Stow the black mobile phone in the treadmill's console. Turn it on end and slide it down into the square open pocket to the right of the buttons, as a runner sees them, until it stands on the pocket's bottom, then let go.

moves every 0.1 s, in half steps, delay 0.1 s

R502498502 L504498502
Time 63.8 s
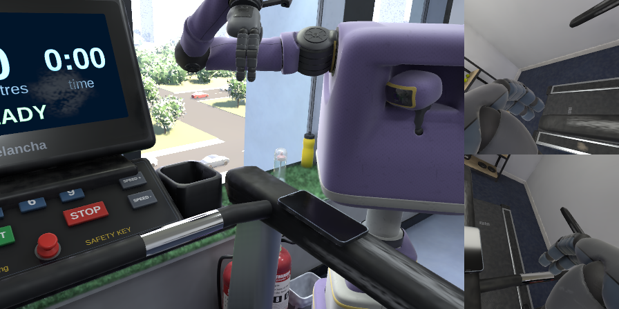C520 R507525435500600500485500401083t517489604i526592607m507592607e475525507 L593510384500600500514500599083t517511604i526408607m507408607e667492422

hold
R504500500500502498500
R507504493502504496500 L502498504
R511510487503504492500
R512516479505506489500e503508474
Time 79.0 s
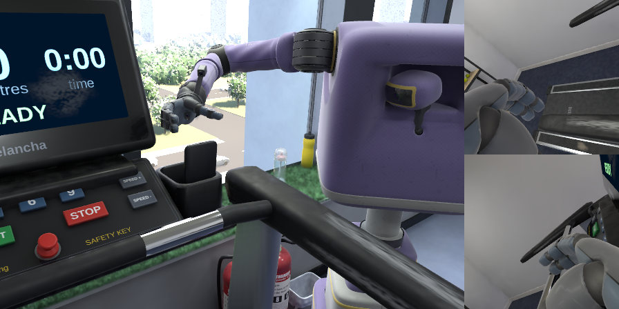C520 R482548440559511420419501441083t517489604i526592607m507592607e492533560 L593510384500600500514499599083t517511604i526408607m507408607e666493422

R526448533
R525466530
R516482518
R507492507
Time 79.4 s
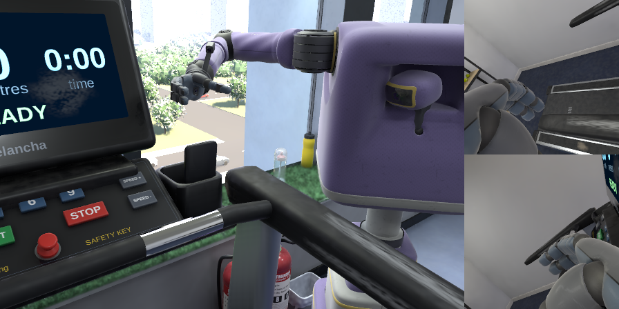C520 R487538447559511420419501441083t517489604i526592607m507592607e497524566 L593510384500600500514499599083t517511604i526408607m507408607e666493422

hold
hold
hold
hold
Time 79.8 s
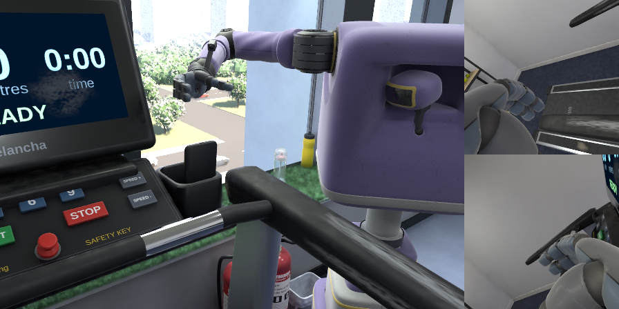C520 R487537447559511420419500441083t517489604i526592607m507592607e498524567 L593510384500600501514499599083t517511604i526408607m507408607e666493422

hold
hold
hold
hold
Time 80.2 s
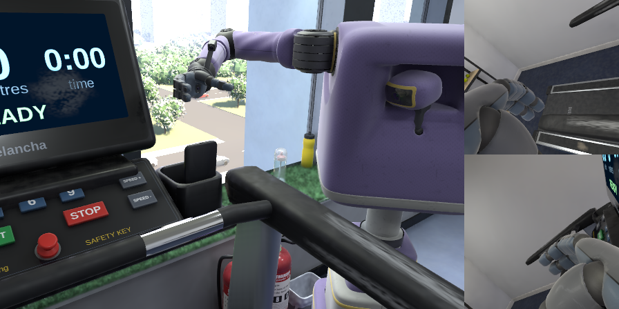C520 R487537447559511420419500441083t517489604i526592607m507592607e498524567 L593510384500600500514499599083t517511604i526408607m507408607e666493422

hold
hold
hold
hold
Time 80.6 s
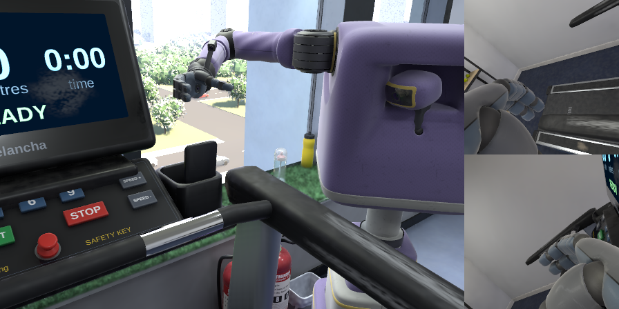C520 R487537447559511420419500441083t517489604i526592607m507592607e498524567 L593510384500600500514499599083t517511604i526408607m507408607e666493422

done
